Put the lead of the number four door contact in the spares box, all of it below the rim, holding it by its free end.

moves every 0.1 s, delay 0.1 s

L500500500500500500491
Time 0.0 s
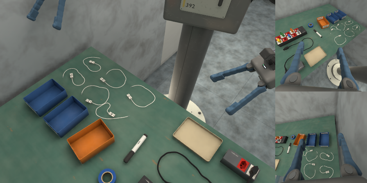C553 R415625420463560429416511553124e484562400 L566644353423562487490508599124e689639382

L495501501501498499500
L487504503503495498475
L474508507507490497500
L463512510510485495461
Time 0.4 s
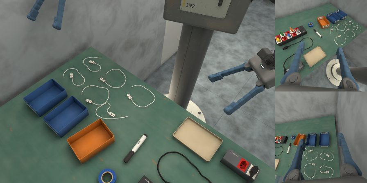C553 R415625420463560429416511553124e484562400 L565644353424563486487507599113e688640381

L454515513512482494500
L449517514513480493483
L447520515513479493500
L446522515514478493481e421501465
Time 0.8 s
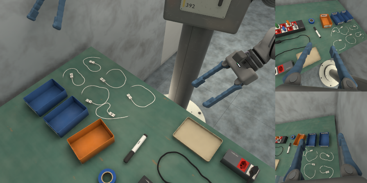C553 R415625420463560429416511553124e485562400 L553648356429569482472497596069e672645370

L446524516514478493500e425488466
L446526516514478493481e428476467
L447528516514478492500e430469470
L447531516514478492482e430467475
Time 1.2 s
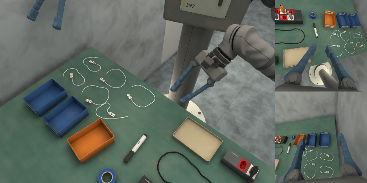C553 R415625420463560429416511553124e485562400 L536656361439576478450485586035e648643359

L448533515514478492500e430467481
L448536515514479493496e430469488
L448537515514479493500e431472494
L447539516514479493500e431475500
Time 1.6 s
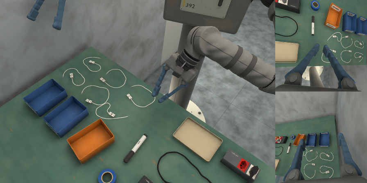C553 R415625420463560429416511553124e485562400 L518667366453585478429478566015e627633352

L448540516514479493500e431477506
L449541516513479494500e434479510
L455538514512482495500e442483513
L463531512510485496500e453487513
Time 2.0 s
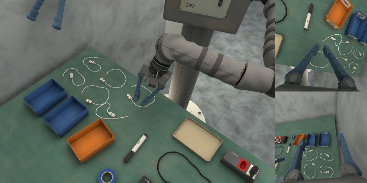C553 R415625420463560429416511553124e485562400 L502679370465592481414476545015e605626352

L475522508507490497500e469492510
L485512505e483496506
hold
hold
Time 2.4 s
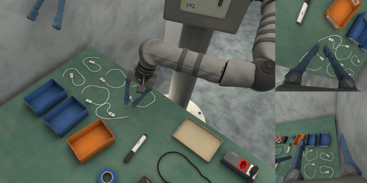C553 R415625420463560429416511553124e485562400 L494686372470594484409477534015e593622356

hold
L500500500
hold
L498503498502499498500
L495509496504499493500
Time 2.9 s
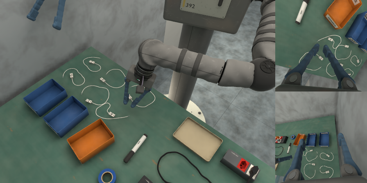C553 R415625420463560429416511553124e484562400 L493686373470594484409476534015e592622356

L491516492506499488500
L488521490508500483500
L487524489509500481500
L488524490510499480500
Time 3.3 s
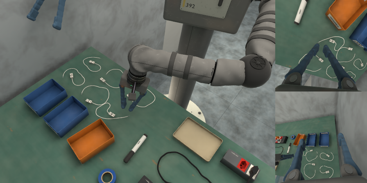C553 R415625420463560429416511553124e484562400 L491691370482598490406486532015e586622359

L489523492509499484500
L492522494506499489500
L495521496
L497519498
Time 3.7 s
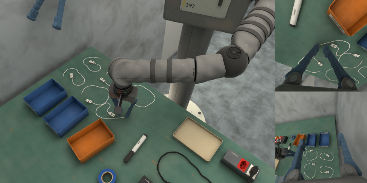C553 R415625420463560429416511553124e485562400 L488699368499600500405499530015e572621368

L499517499
L500515499
L500511500
hold
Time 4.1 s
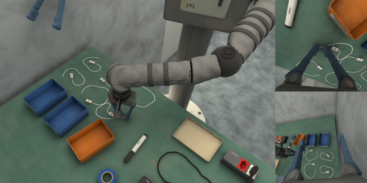C553 R415625420463560429416511553124e484562400 L487704367500600500405500530015e569623371

L500505500500500500492
L500505500500500500492
L500506500500500500492
hold
hold
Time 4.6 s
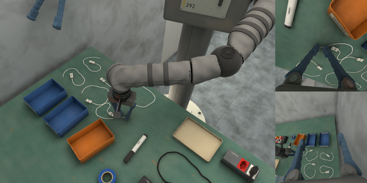C553 R415625420463560429416511553124e484562400 L487704367500600500405500530008e569624371

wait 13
L500505499500500500495
hold
hold
hold
hold
L501504500
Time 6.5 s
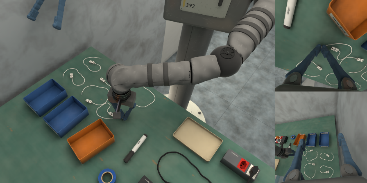C553 R415625420463560429416511553124e484562400 L487704367500600500405500530000e569624371

L501502500
L501495500
L500486500
L497477500498500503500
L493468501496500507500
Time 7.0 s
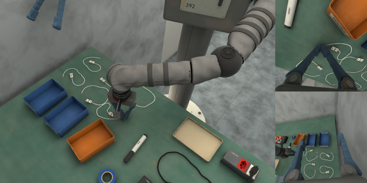C553 R415625420463560429416511553124e484562400 L487703367500600500405500530000e569623370

L489461501494500513500
L486456502492500517500
L485457502492500517500
L487464502493500515500
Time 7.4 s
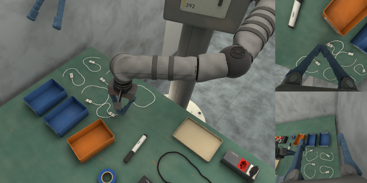C553 R415625420463560429416511553124e484562400 L485694368492600495405494531000e574619365

L491476501
hold
hold
hold
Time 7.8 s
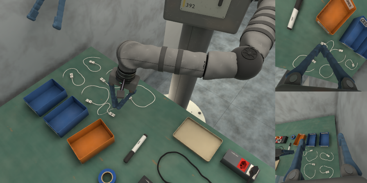C553 R415625420463560429416511553124e484562400 L481683368477597488407482531000e578616362

hold
L500497500500501501500
L499485501498505502500
L497468502495510505500
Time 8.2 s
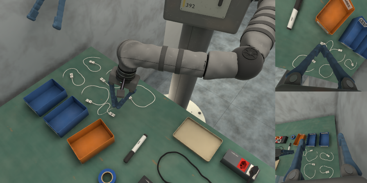C553 R415625420463560429416511553124e484562400 L481683368476596488407481532000e579616362

L495449504492514507500
L494436506490516509500e513470488
L494428507489517510500
L495425507488518511500
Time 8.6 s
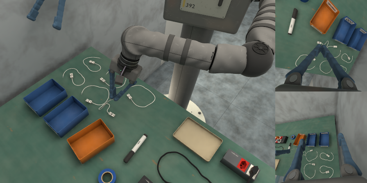C553 R415625420463560429416511553124e484562400 L479668369467593484414478546000e581610359

L497426505487519510500
L498429503486519509500
L499437501486519507500
L499444498486518506500
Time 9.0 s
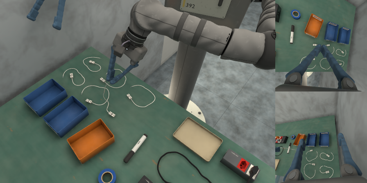C553 R415625420463560429416511553124e484562400 L478645371454586479428477565000e586598356

L498449494485518505500
L494449487485518504500
L488448476484518504500
L481449464484518504500
